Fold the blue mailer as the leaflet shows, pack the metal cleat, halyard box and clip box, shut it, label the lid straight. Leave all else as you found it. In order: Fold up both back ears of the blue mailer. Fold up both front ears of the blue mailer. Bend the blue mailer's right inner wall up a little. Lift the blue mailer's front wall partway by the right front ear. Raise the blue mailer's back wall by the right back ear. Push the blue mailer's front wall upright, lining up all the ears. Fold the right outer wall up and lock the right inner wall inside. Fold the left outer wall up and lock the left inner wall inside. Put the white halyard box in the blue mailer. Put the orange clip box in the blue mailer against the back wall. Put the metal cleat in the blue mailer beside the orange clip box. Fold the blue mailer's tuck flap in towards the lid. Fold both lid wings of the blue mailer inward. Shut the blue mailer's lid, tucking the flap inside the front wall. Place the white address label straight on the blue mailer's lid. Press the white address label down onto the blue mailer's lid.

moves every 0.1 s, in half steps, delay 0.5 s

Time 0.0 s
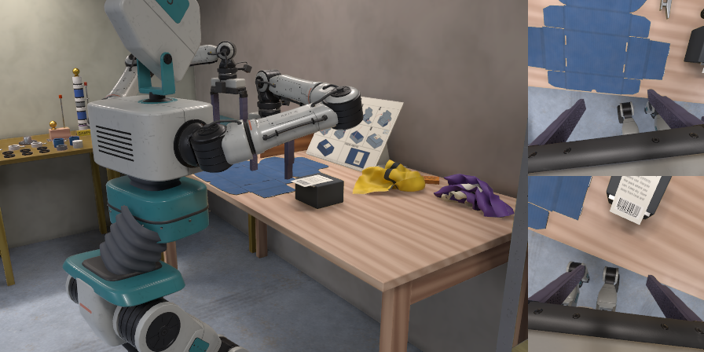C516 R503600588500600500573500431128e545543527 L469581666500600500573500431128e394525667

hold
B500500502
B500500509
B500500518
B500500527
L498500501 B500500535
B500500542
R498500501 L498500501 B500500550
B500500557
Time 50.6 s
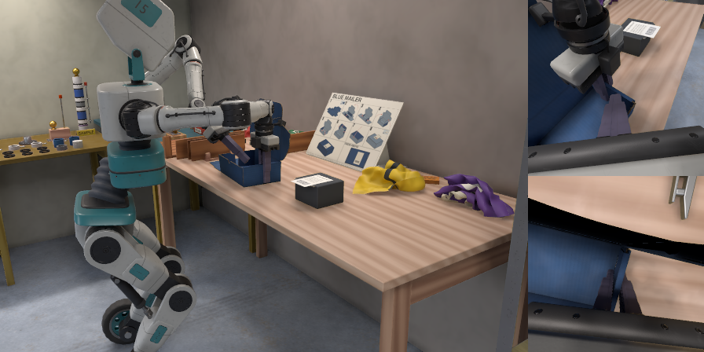C516 R499631671500600500552500414012e479557599 L482610672567569473467496406000e422512742

R508502485 L452506605498458544500
R511502481 L452514605498464537500e473524563
R514502479 L452520605498470532500e469524558
R513500478 L453522602498474528500e468526556
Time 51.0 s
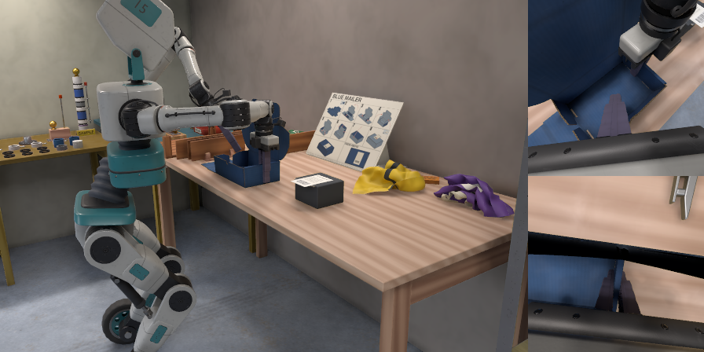C516 R499631671500600500552500415009e479557598 L473607694549587491500489401000e412506756

R512500480 L455530597498478523500e470544565
R508500485 L457540591501480520500e474566573
R506500490 L465544572503486514500e481570564
R505502493 L476544546501494506500e486556543
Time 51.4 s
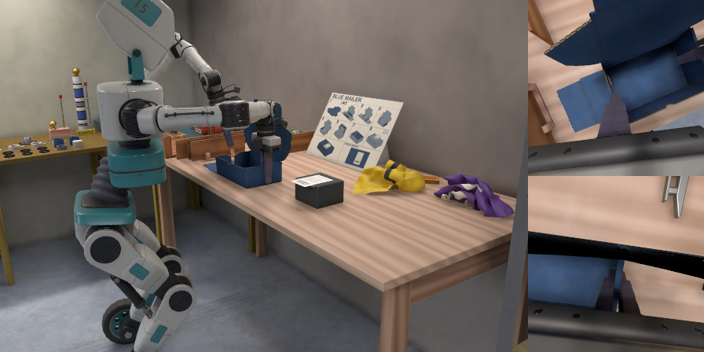C516 R500631667500600500552500415009e478557596 L464608717521598499533492406000e406512771

L488530520e493534521
L496512506
hold
hold
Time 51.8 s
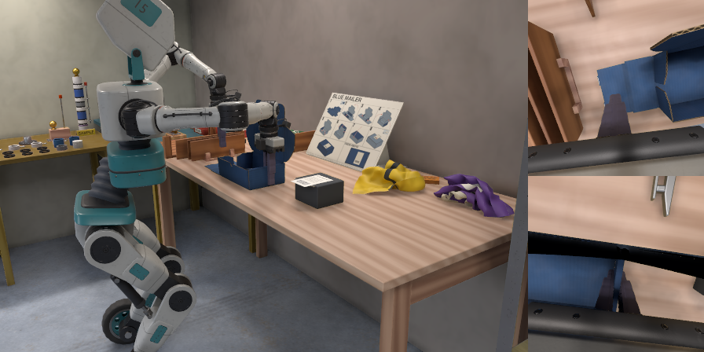C516 R503631663500600500552500415009e477557593 L454614739503600499550498413000e399522786

hold
hold
R496500502
R496500500
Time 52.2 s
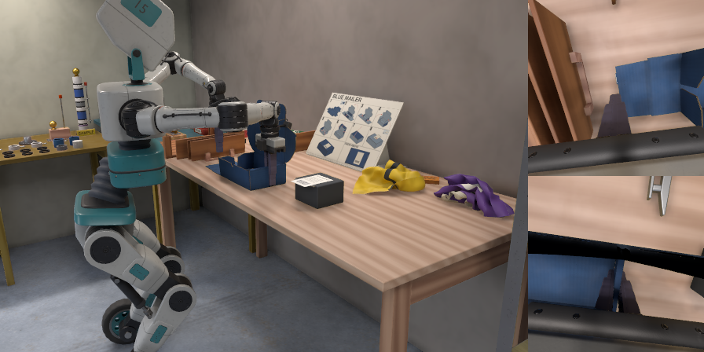C516 R504631662500600500552500415009e477557592 L451621745500600500552500415000e397530793

hold
R500500500
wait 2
L496518504
L488544511500498500500
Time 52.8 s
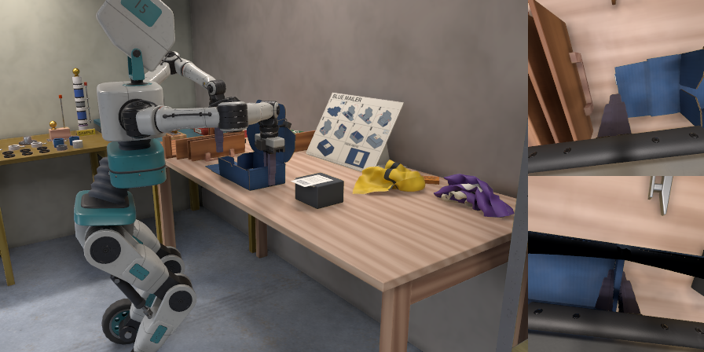C516 R503631662500600500552500415009e477557592 L451620745500600500552500415000e397530792

L487556513e499542521
L493556508e506544517
L501540497
L508518485
L510502484
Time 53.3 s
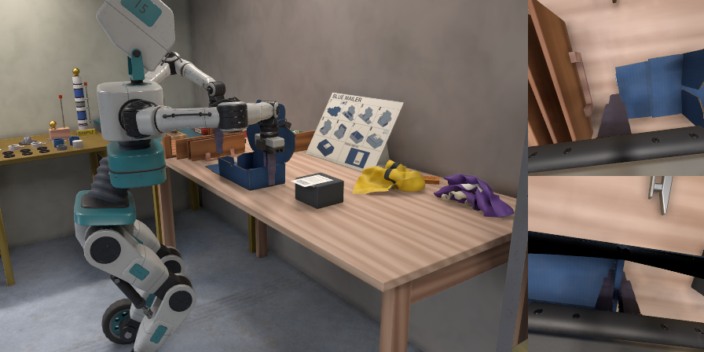C516 R503631662500600500552500415009e477557592 L450622745500600500552500415000e397531793

L506498490
L505492493
L505482493
L508468489
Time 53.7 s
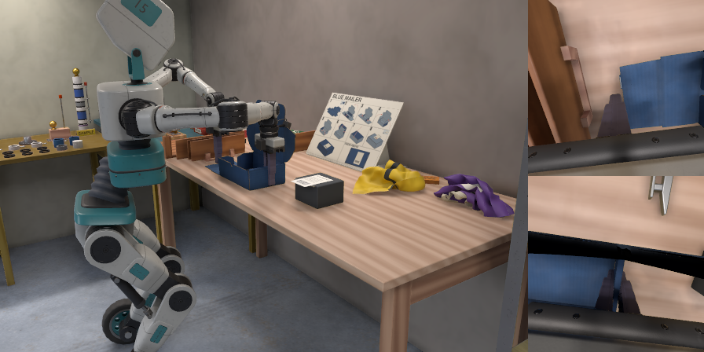C516 R503631662500600500552500415009e477557592 L449633746500600500553500415000e399538795

L511458486
L515450477
L521450467
L528456457
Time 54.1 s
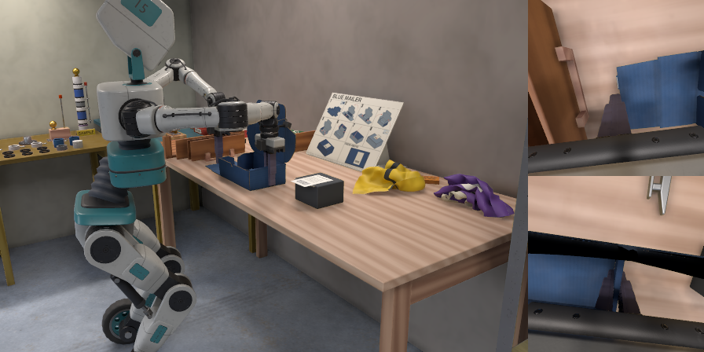C516 R503631662500600499552499415009e477557592 L450632744500600501553501415000e401537794

L531466451e532476466
L514482479
L483494529
L467512555
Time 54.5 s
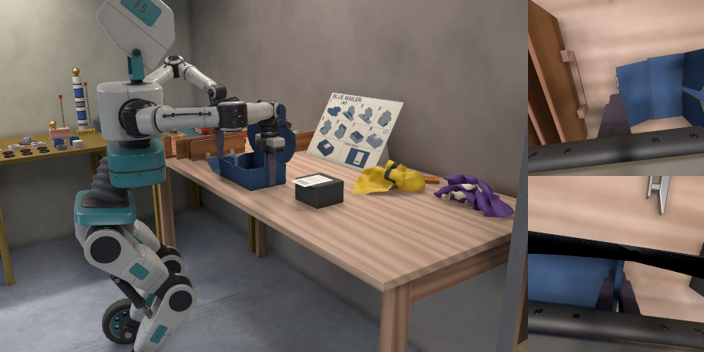C516 R504631662500600499552499415009e477557592 L451625742499600501553501415000e401534793

L468538552
L481560530
L496566506e513522503
L513534482e532502484
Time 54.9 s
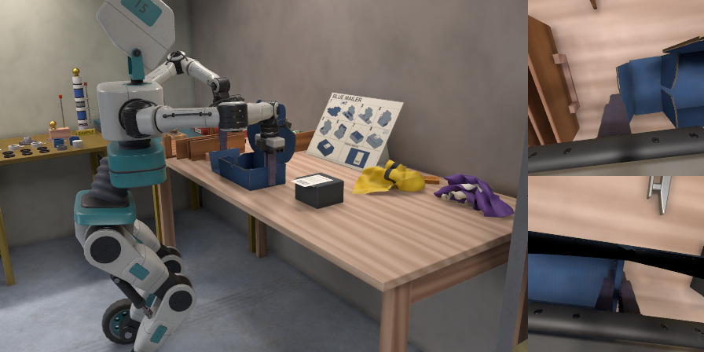C516 R503631662500600500552500415009e477557592 L455617736499600500552501415000e406530787

L529480461
L541450448
L547452443
L549456442
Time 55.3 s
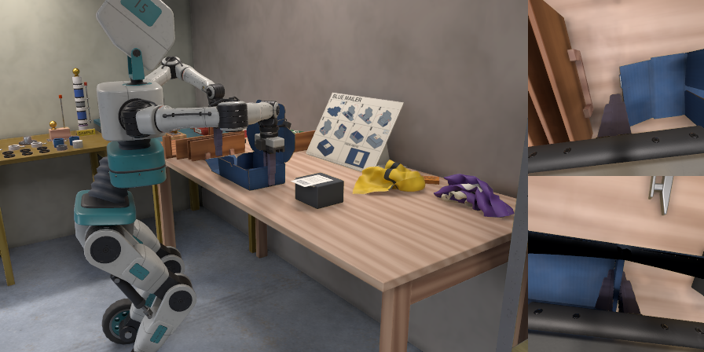C516 R503631662500600500552500415009e477557592 L450624745500600499553499415000e397535795

L542448445500500500540
L535442449499500498540
L528450454499498498540e522472460
L528462457499498498540
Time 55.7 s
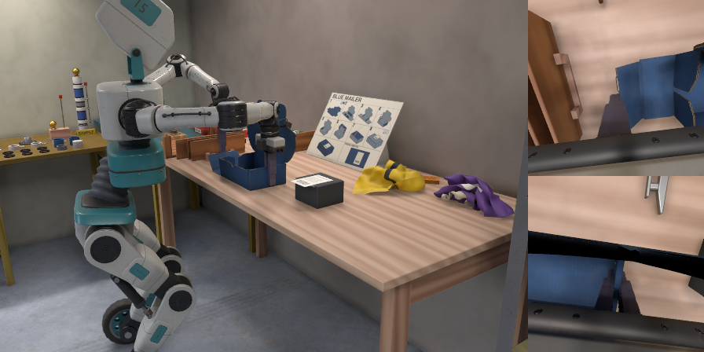C516 R504631661500600499551499414009e477557592 L456622737500600500552500415000e405533790

L528476454499500498540
L531492451500500500526
L534506447
L533520450
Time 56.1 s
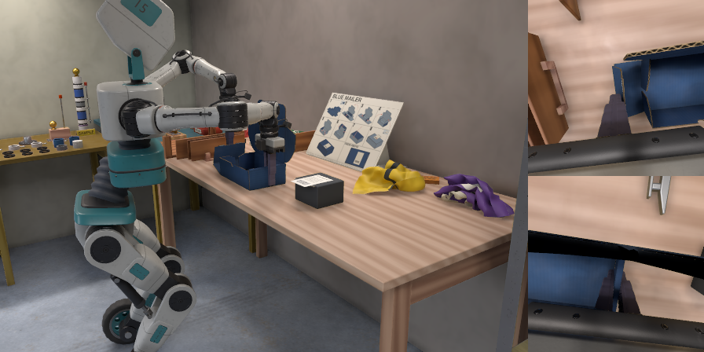C516 R503631662500600500551500414009e477557592 L464611726499600500553500415008e413529781

L528532457
L520538470
L514538479499500498494e517512480
L506538490
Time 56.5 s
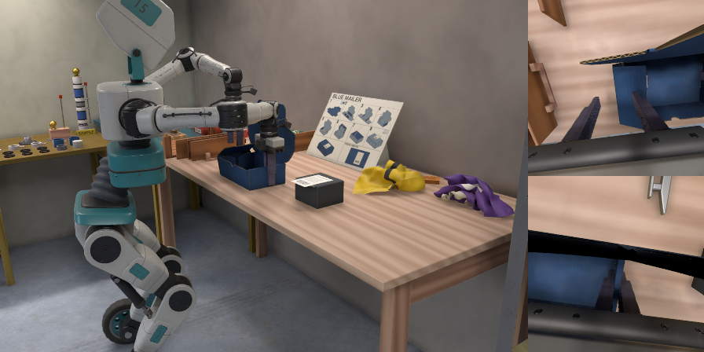C516 R503631662500600500551500414009e477557592 L470607716499600500553500415066e419526771

L499540498499500498482
L496542504500500500500
L496548504498500501486
L494544510
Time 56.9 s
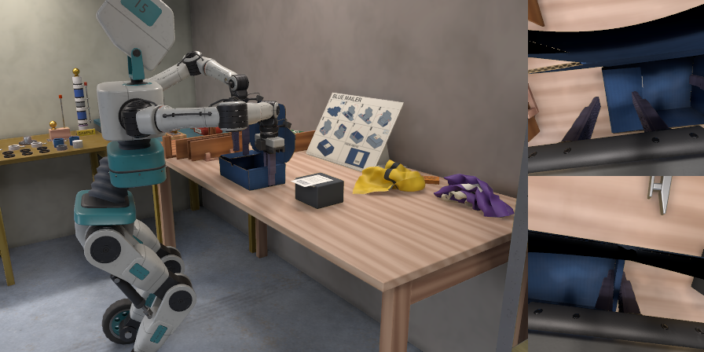C516 R503631662500600500551500414009e477557592 L476613707499600500553501415066e427530763

R498500505502498499525 L495548507497500499490
L492542511500500500484
R500498504 L494540510500500500490
R499496503 L495540507500500500490
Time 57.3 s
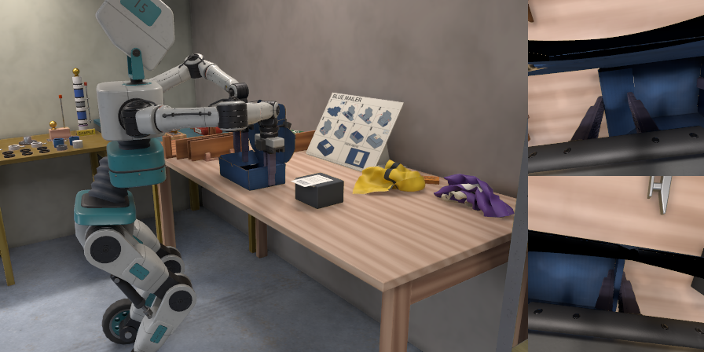C516 R503631662500600500551500414009e477557592 L475621708500600501553501415039e429532762

R504494498500500500500 L494530505500498500492
L496524502500498500496
R503498501
hold
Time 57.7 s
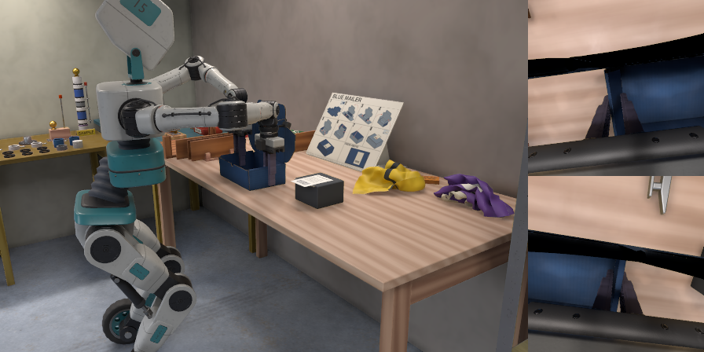C516 R503631662500600500552500415024e477557592 L474626710500600500552500415018e429535765

hold
hold
hold
hold
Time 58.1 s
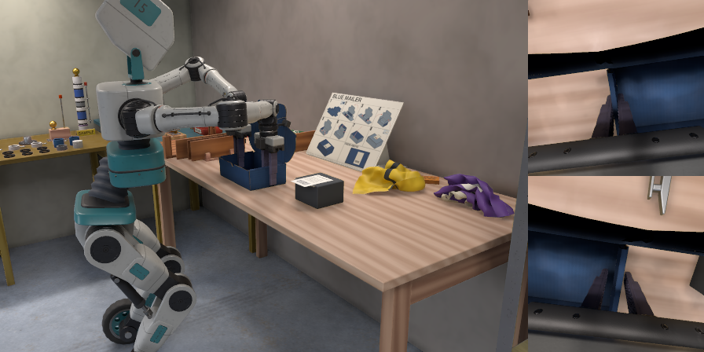C516 R503630662500600500552500415034e477556592 L473628711501600500552500415009e428535766

R504502500
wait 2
R503496501
R503468501 L498520501502498504500
R503438501 L497520499505498506500
R502430499 L497518499505500506500
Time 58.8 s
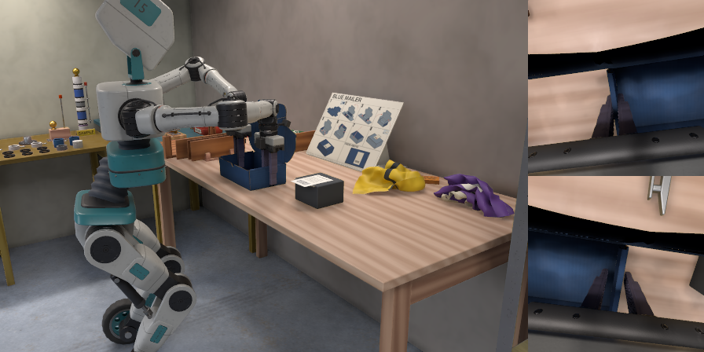C516 R503630662500600500552500415034e477556592 L473628711500600501552500415009e429535765

R498438501502498499466 L497518499504500504500
R487434513509490495500
R470430529518478491500
R448458544531464482500e479494450
